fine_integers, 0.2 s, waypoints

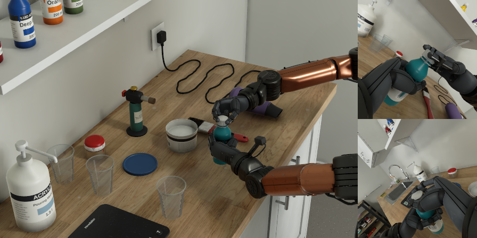R 465 -383 209, 45 88 -14, 89 -46 -1, 5, tips 13 27 103, 19 53 105, 6 38 52, -8 36 47. L 454 -414 151, -34 -94 3, -94 34 -2, 11, tips 13 -26 102, 16 -54 103, 3 -46 103, -10 -49 100. Camera 918 878 1085, -21 -81 -54, -96 27 -2
46510,-38346,20940,-16813,-10191,-14501,549,1338,2724,10325,1923,5274,10472,552,3793,5199,-846,3611,4705,45356,-41384,15064,9156,-13404,9754,1103,1262,-2632,10227,1643,-5359,10302,348,-4631,10325,-1002,-4945,9951

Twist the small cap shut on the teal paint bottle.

46649,-38557,20973,-18061,-8918,-15587,0,1594,5200,9189,1734,2901,9303,550,3766,5207,-843,3585,4721,45356,-41377,15005,9172,-13383,9741,33,1615,-5210,9173,1653,-3852,9849,366,-4352,10207,-973,-4723,9869
